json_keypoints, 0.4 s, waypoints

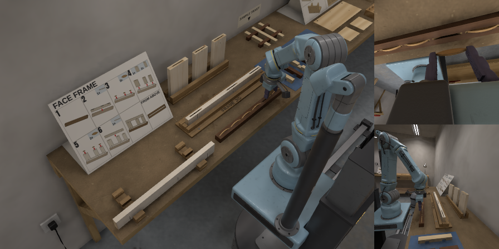R 323 -137 75, 4 0 -100, 1 -100 0, 51. Base. Camera -240 849 1158, 47 -44 -76, -69 -73 0
{"arm": {"points": [318.4, -137.0, 195.4, 322.3, -101.7, 75.4, 322.9, -172.7, 75.5]}, "base": [0.0, 0.0, 0.000]}

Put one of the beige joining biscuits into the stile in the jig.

{"arm": {"points": [377.8, -203.9, 220.5, 398.2, -170.1, 102.4, 399.0, -236.6, 102.2]}, "base": [0.0, 0.1, 0.000]}
